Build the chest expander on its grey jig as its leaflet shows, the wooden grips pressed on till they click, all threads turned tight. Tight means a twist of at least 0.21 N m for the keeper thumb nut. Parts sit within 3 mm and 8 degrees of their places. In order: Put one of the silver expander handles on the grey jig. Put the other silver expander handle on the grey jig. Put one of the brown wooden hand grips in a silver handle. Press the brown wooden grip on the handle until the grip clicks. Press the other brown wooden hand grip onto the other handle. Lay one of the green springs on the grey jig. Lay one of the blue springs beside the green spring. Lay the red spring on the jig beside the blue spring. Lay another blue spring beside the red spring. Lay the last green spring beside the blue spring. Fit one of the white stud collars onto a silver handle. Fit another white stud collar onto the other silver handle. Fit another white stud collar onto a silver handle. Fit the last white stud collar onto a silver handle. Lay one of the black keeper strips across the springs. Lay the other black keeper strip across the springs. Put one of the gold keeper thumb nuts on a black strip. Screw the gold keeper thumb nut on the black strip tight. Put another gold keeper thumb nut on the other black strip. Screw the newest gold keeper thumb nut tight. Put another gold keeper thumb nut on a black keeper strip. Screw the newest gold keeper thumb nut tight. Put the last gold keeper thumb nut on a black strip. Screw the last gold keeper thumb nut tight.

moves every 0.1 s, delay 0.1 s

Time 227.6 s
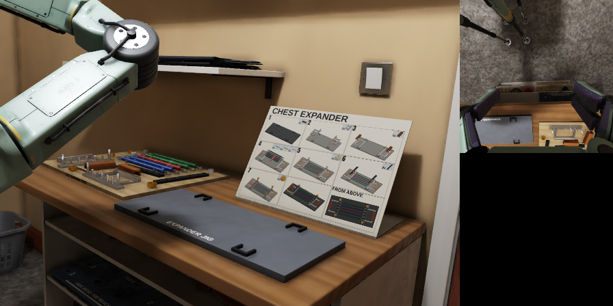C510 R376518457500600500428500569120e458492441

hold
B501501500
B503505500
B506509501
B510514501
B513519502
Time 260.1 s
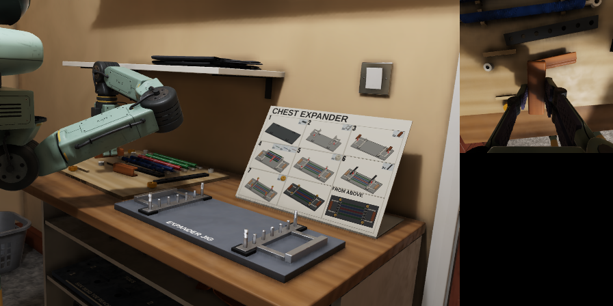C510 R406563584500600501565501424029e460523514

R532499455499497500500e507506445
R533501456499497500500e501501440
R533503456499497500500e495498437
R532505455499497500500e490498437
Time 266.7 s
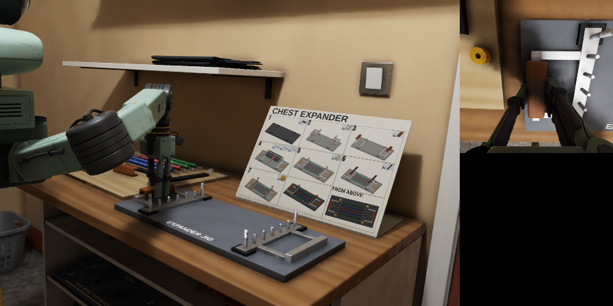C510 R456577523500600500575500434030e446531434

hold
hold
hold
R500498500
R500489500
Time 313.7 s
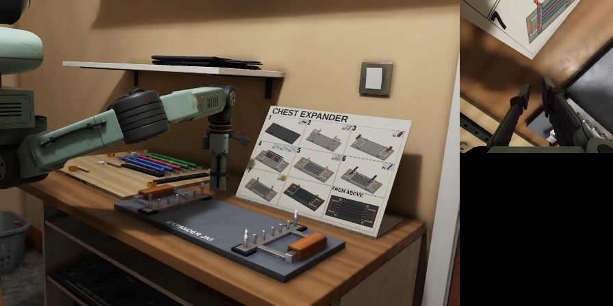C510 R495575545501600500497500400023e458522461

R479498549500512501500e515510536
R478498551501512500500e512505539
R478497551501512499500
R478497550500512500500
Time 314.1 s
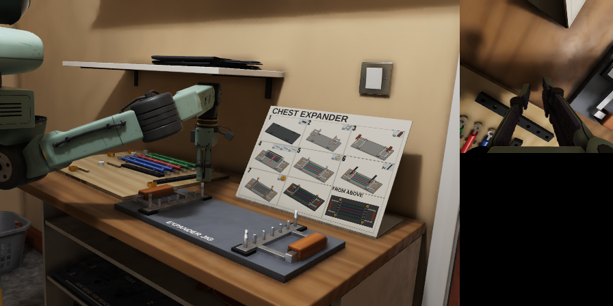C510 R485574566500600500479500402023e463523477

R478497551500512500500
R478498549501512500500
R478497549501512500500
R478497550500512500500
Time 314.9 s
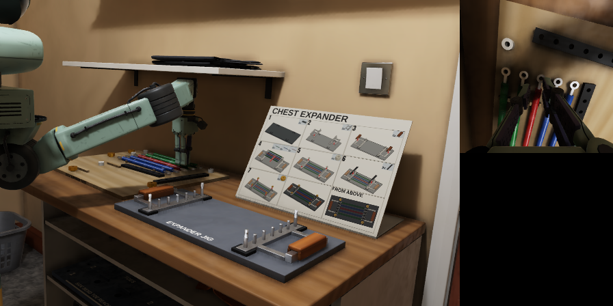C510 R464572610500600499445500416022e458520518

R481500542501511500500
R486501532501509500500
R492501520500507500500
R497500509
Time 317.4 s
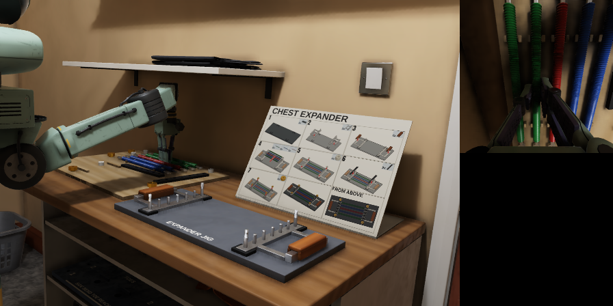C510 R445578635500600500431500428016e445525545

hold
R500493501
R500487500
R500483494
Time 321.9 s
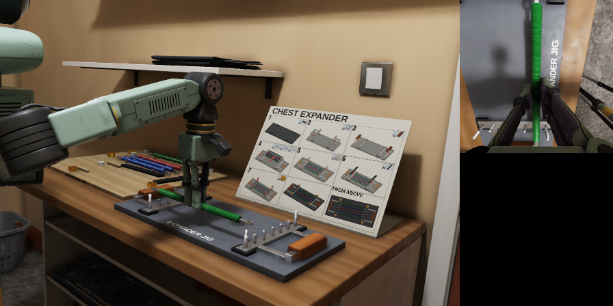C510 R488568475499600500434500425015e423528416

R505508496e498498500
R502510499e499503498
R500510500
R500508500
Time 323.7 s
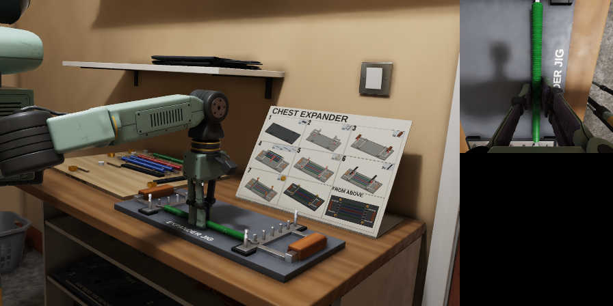C510 R490577473500600500434500425021e422530415

R498479505
R492478516
R487481529500500500504
R483488541
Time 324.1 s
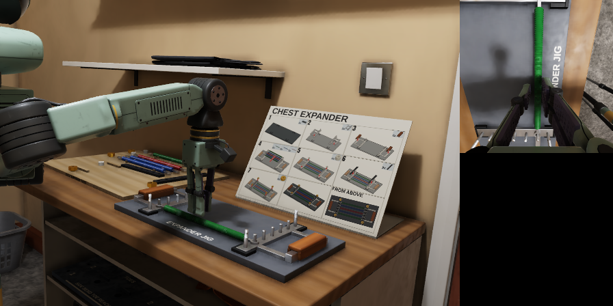C510 R489569476500600500434500425021e423525417

R480491549
R479494551500501500500e521496515
R479497552e527504517
R480500550e526500520
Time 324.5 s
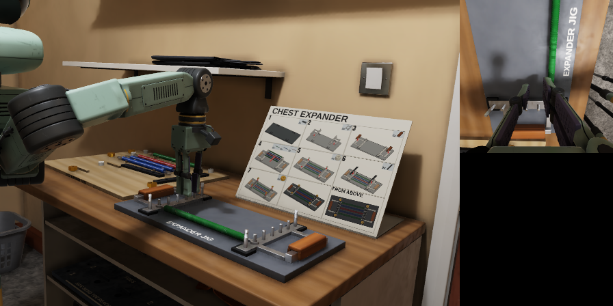C510 R480565496501600499434500425025e429521423

R480501552
R481503550e528498526
R481505550e532505529
R481507552e530500534
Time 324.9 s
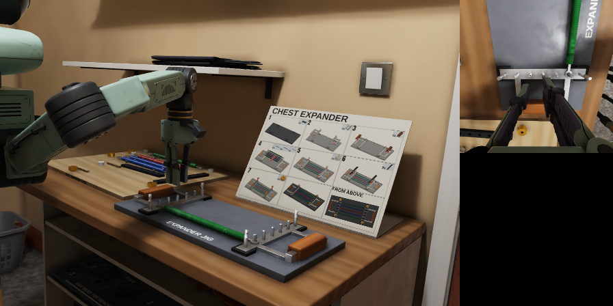C510 R470565517500600499433500426025e440519434

R481508552501501500500e525493537
R482508551e527501540
R482510552e530509544
R483511552e526505547
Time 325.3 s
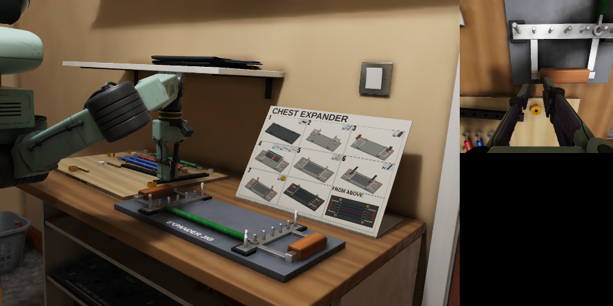C510 R460569543500600499433500426025e455520456

R483508552e518496547
R482505552e515496550
R483504552e517509553
R483502553e514510555
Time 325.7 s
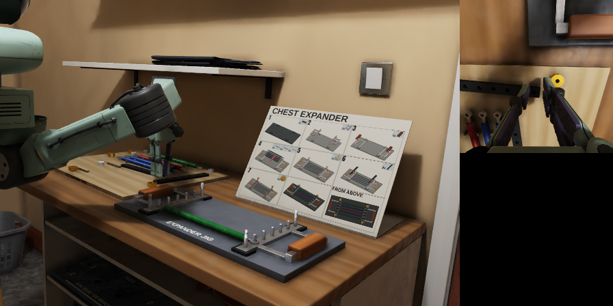C510 R452572562500600499433500426025e460519473

R483500552501501500500e506502554
R484498552e499495553
R484499553e496497553
R484499552e494500552
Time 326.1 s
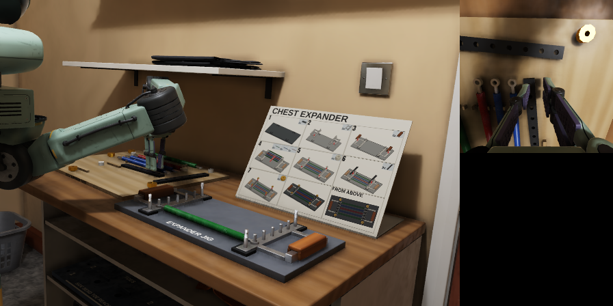C510 R444572584500600499432500427025e463520497

R486499548
R490500536
R494501524
R498500511
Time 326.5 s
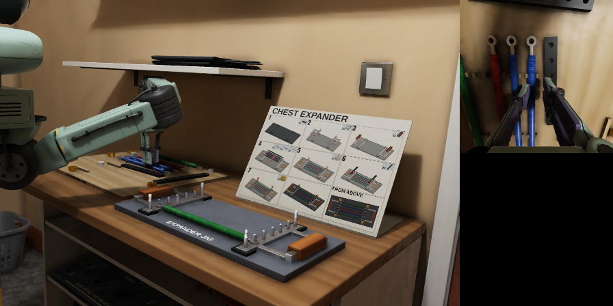C510 R437572604500600499432500427025e459521517

hold
hold
hold
hold
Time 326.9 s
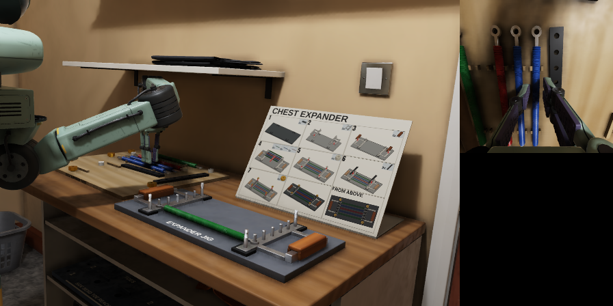C510 R436572607500600500432500427025e458521520

hold
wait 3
R492504508
R484508517
R480512521499500500500
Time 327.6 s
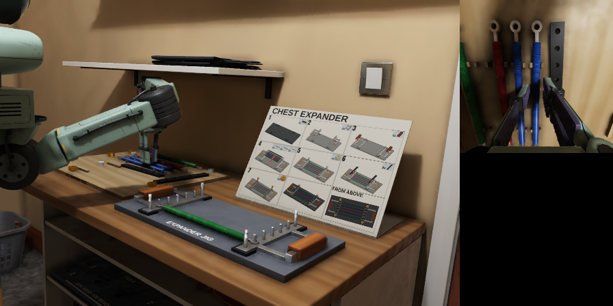C510 R433574610500600500432500427025e457521523

R480513519
R488509512
R496505504
R500502500
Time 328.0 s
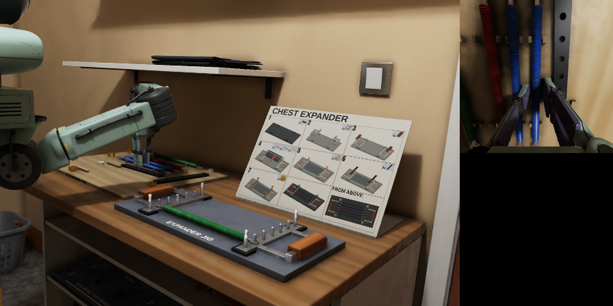C510 R427578616500600499432500427025e454523530

hold
hold
R500500500500500500483
hold
hold
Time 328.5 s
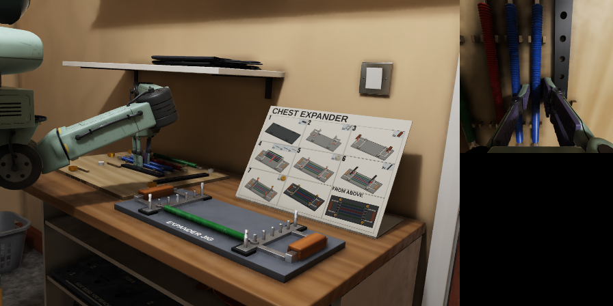C510 R427578616500600500432500427025e454523530

hold
hold
hold
R500498500
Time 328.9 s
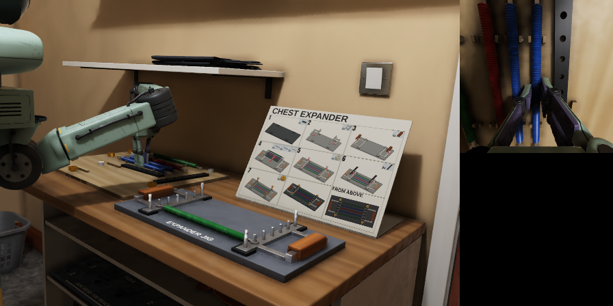C510 R427578616500600499432500427016e454523530

R500492500
R501485498
R502485489
R505489479
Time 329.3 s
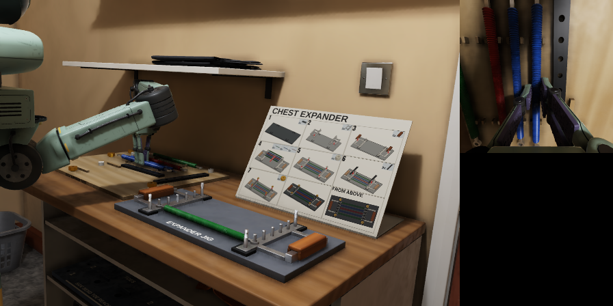C510 R427575615500600500432500427015e454521529

R510494466
R513497455
R515500449e514502449
R516501448
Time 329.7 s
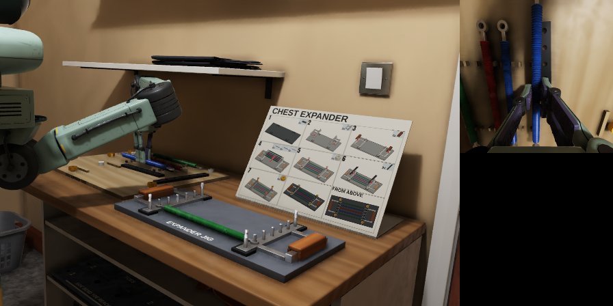C510 R432572601501600500432501427015e458519515

R517502448
R518501448
R519499447
R520497448499499501500
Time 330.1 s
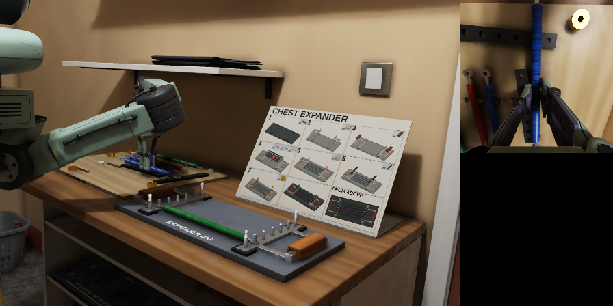C510 R440573579501600500432501427015e463520492

R520493448e495510447
R520489448
R521487449
R521487449
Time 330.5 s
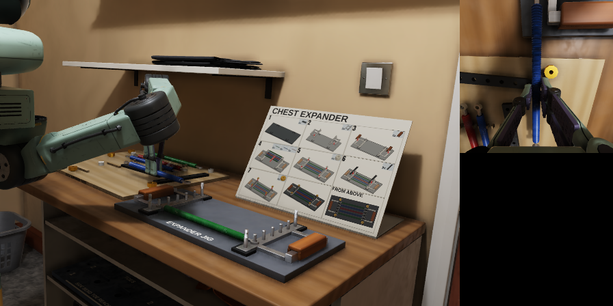C510 R449570557500600500433500426015e461523468

R521489450
R522492450500499500500
R522494450e473501458
R523496450e471499461
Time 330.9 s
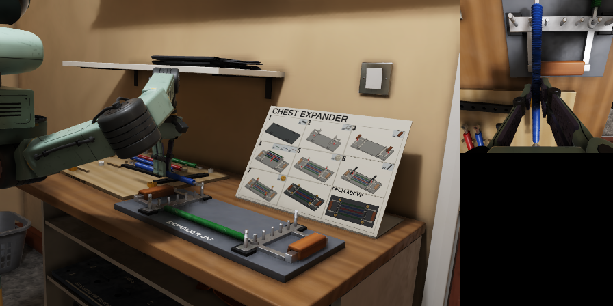C510 R459565535500600500433500426015e454527448

R523497450e470497466
R524499449e468496468
R524500449e471501472
R523500451e473500477
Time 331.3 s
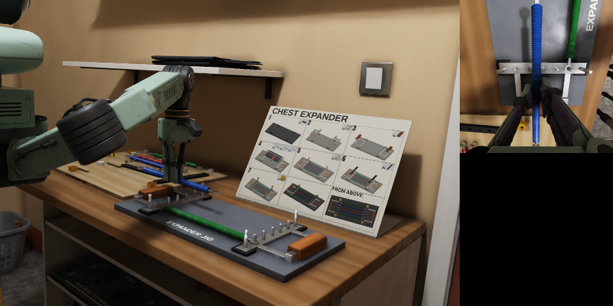C510 R470564514500600501433500425015e441526431

R522500454e474495482
R521500458499500499500e480498486
R515501470e488502491
R509501482
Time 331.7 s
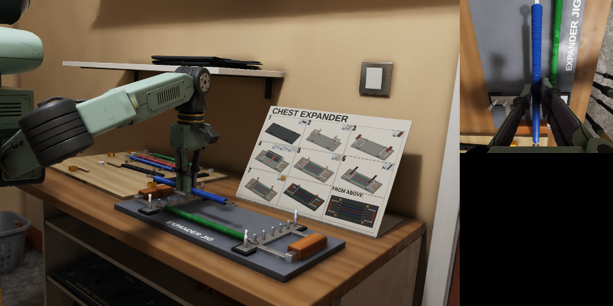C510 R481565494500600500433500425015e431526422

R504500492
hold
hold
hold
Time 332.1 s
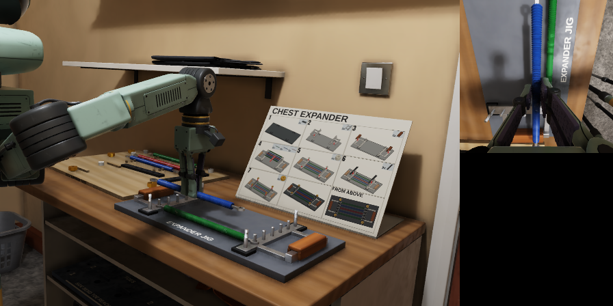C510 R483565489500600500433500425015e429527421

hold
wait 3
R510502490
R521505479
R523506477500500500500
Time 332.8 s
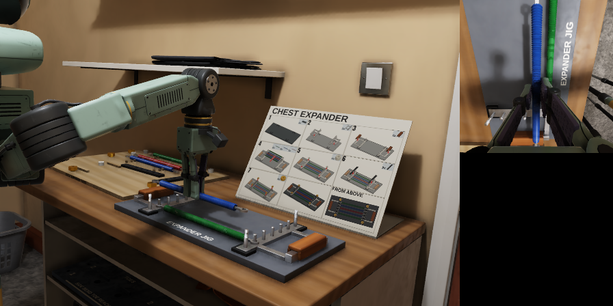C510 R486566487500600500433500425015e429527420

R519506482e499498500
R514506486e497492501
R510506490499500499500e496493500
R505508495e498499499
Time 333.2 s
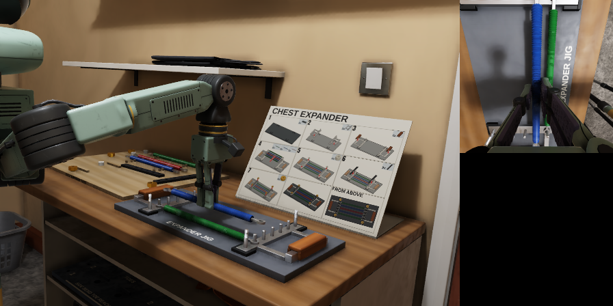C510 R494569479500600500434500425015e429527420

R501510499e500503499
R500510501e500505498
R500508500e500503499
R500508500
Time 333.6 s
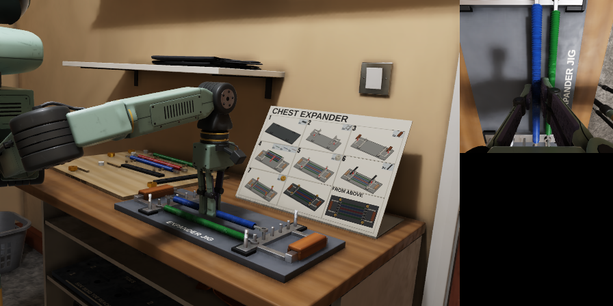C510 R495573479501600499434500425015e428528420

R500507500
hold
hold
hold
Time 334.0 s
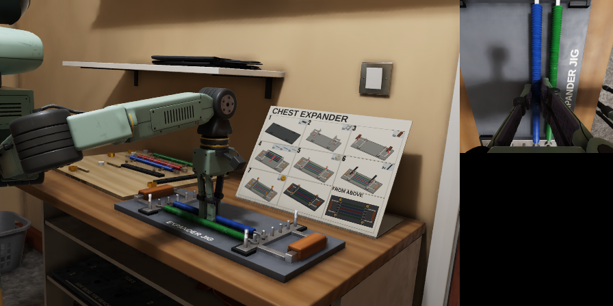C510 R495575479501600499434500425015e429529419

hold
R500502500
R500504500500500500510
R500503500500500500505
R500501500
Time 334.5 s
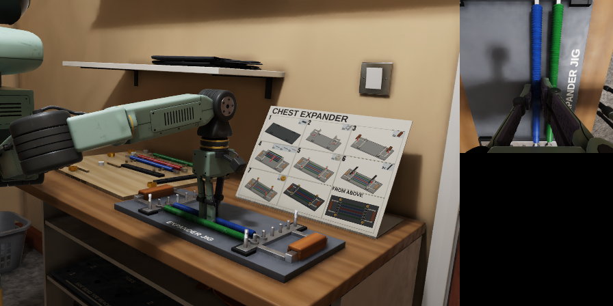C510 R495576479501600499434500425018e429529419

hold
R500499500
R499494500
R499488501
R499485502
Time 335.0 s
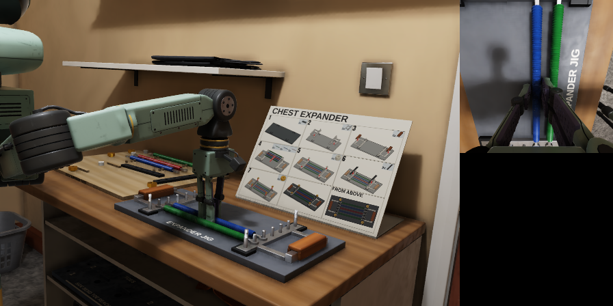C510 R495575479501600499434500425020e428529419

R498486504
R492488512
R485489522500500500503
R479491533500500500503
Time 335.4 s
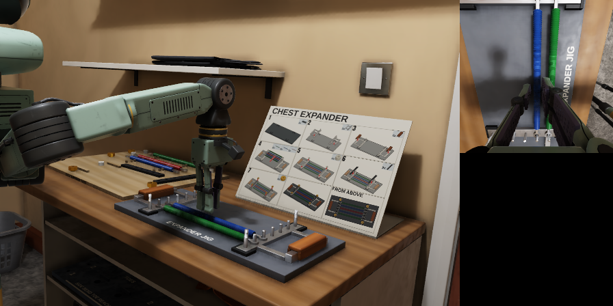C510 R493569481501600499433500425020e428526421

R475493542
R475495546
R475497548e517493516
R476498550e526504518
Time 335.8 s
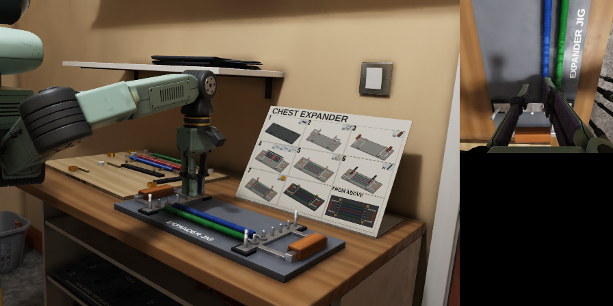C510 R482566498501600499433500425023e431520425

R477500550501501501500e528504522
R478501551e525496526
R479502550e528500530
R480504552e532505535
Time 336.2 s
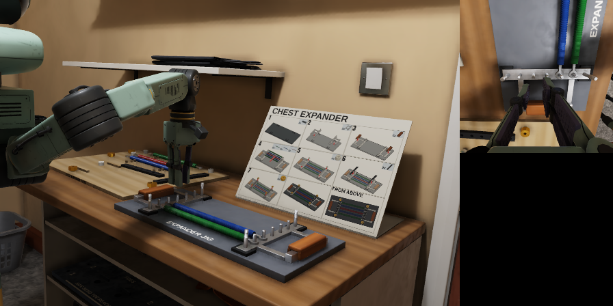C510 R471566519500600499433500426023e442520435

R483507551e528501537
R484509552e524495541
R484511553e521493544
R485511553e524504547
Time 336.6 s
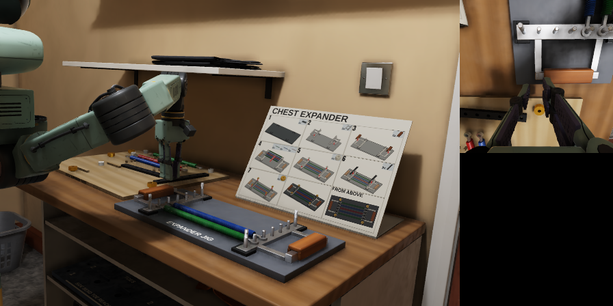C510 R462569541500600499433499426023e453519453

R486510553e525513549
R488508553501501500500e519508551
R489504553e511500551
R490500554
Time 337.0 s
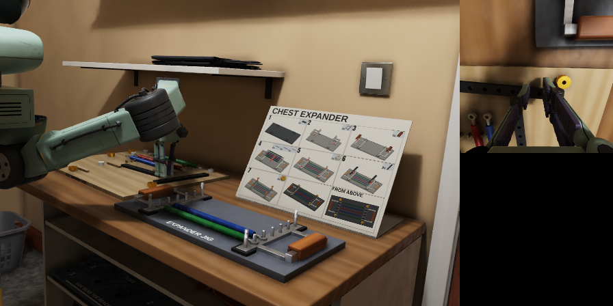C510 R455573564500600499432499426023e462521475

R492498554
R494498554
R495498555
R497498555
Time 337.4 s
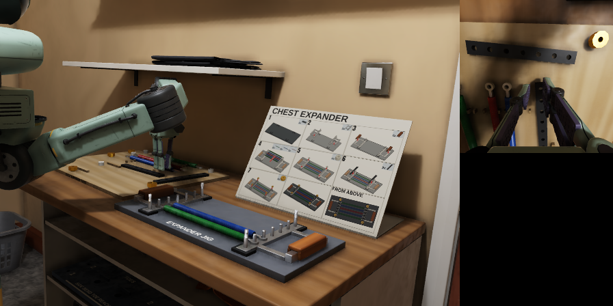C510 R450573588500600499432499427023e462520499

R499499555
R501500548
R503500542
R503500530501501500500
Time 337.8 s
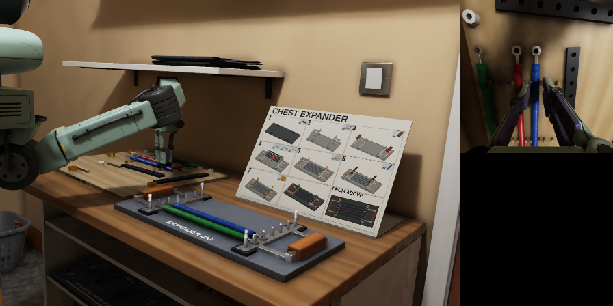C510 R448572613500600499432499427023e455522526

R503501517
R503500508
hold
R501500500501500499500
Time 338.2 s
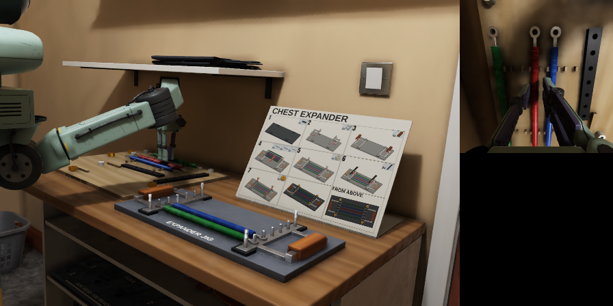C510 R448572620499600499431499427023e454523531

hold
hold
hold
hold
R492503509
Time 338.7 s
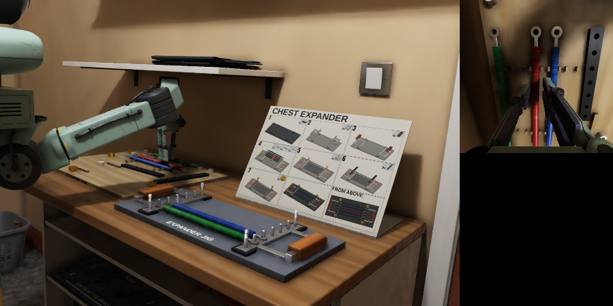C510 R448572620500600500431500427023e454522530

R484508518500501500500
R480512523
R481512520
R488508512
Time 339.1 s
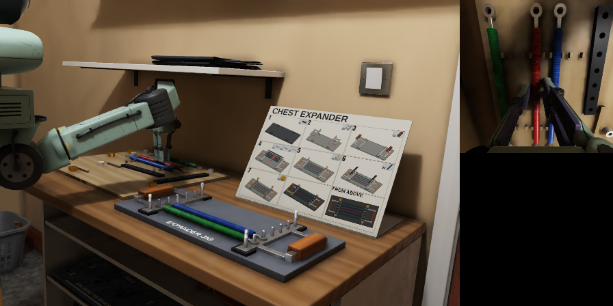C510 R443576626500600500431500428023e451524537

R496505504
hold
hold
R500500500
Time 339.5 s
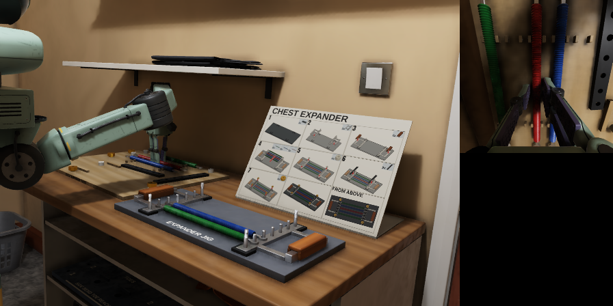C510 R439578629500600500431500428023e449525540

R500500500500500500484
hold
hold
hold
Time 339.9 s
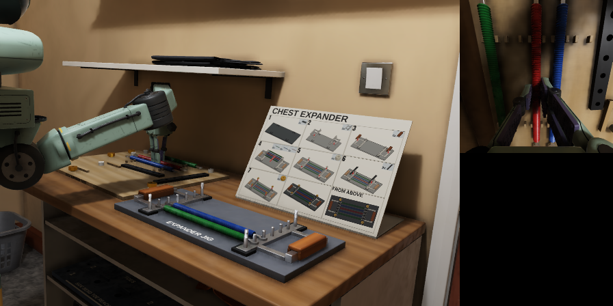C510 R439578629500600500431500428016e449525540

hold
hold
R501498500
R501494500
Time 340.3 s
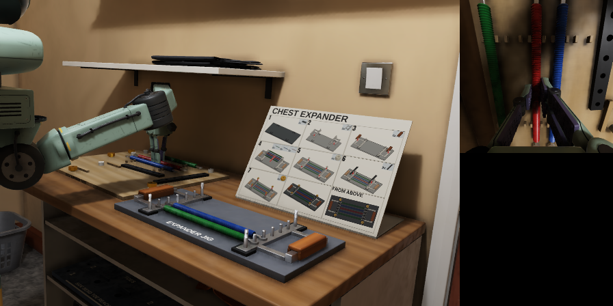C510 R439578629500600500431500428015e449525540

R500489500
R500487500
R499488495
R497489487
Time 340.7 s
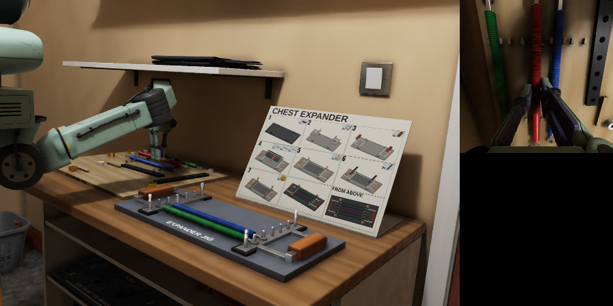C510 R439574629500600500431500428015e449524539

R496492475e512496476
R496496461500499501500e517496464
R497500452e518494455
R498501447e516494450
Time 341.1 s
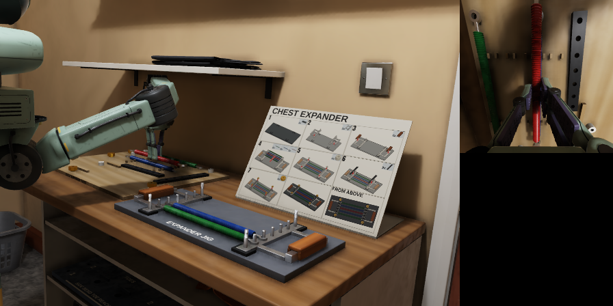C510 R438572616500600501431501427015e454521529

R500502445e514495448
R503503445e511498448
R505503445e508500447
R507502445499499500500
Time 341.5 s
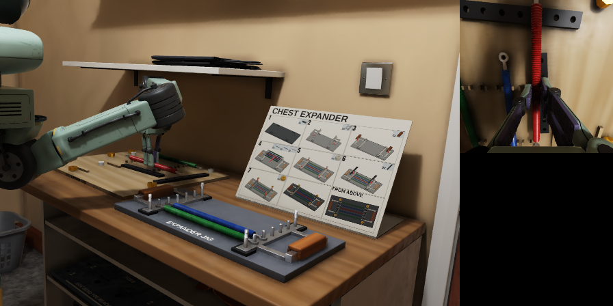C510 R440573592500600501431501427015e461519507

R510500444
R511498446
R513494447
R515489447e491506448
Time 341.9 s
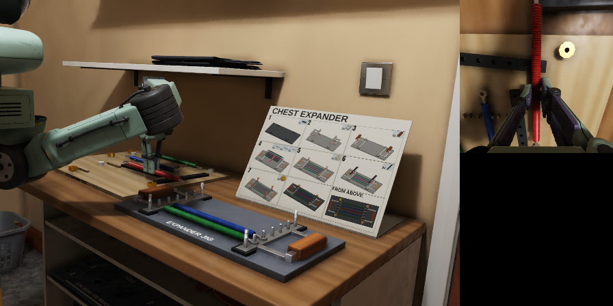C510 R445572569501600501432501427015e462519483

R517486446
R518485448499499501500
R520486448
R522490450
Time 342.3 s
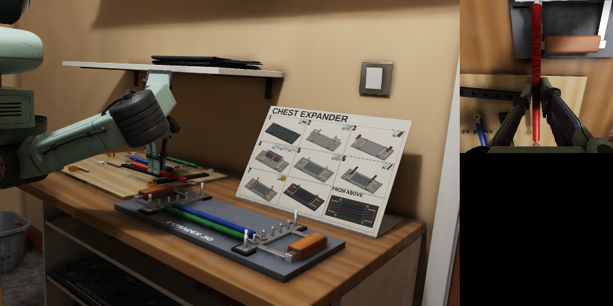C510 R453567546500600501433500426015e458522459

R524493449e482515460
R525495451e476506462
R527497451e471499464
R528498452e473500469
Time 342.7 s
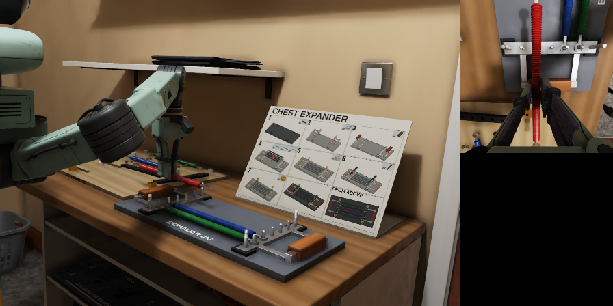C510 R465564525500600500433500426015e449526441

R529500454499499500500e473495474
R531501455e477497479
R531501459e485504485
R530501463500500499500e489505489
